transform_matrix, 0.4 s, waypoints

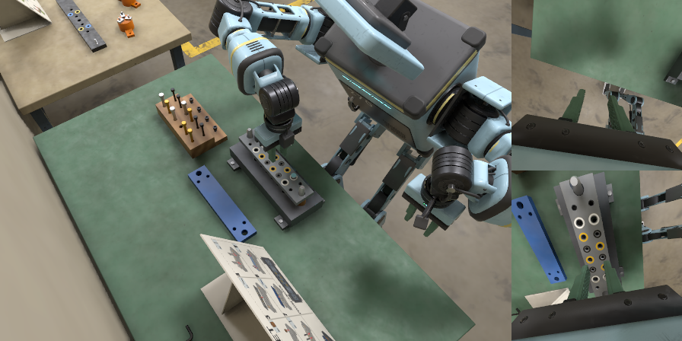R 466 -37 151, 0 0 -100, -99 10 0, 26. L 371 333 173, 0 1 -100, 0 -100 -1, 42. Base. Camera 916 437 1028, -35 -44 -82, -76 65 -3
right matrix: -0.101 -0.995 0.000 0.466 -0.995 0.101 0.002 -0.037 -0.002 0.000 -1.000 0.151; gripper: 0.026
left matrix: 1.000 -0.003 0.004 0.371 -0.003 -1.000 0.008 0.333 0.004 -0.008 -1.000 0.173; gripper: 0.042
base: 0.000 0.000 0.000

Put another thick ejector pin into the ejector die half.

right matrix: -0.101 -0.995 -0.002 0.488 -0.995 0.101 0.000 -0.187 0.001 0.002 -1.000 0.151
left matrix: 1.000 -0.003 0.004 0.371 -0.003 -1.000 0.009 0.333 0.004 -0.009 -1.000 0.173
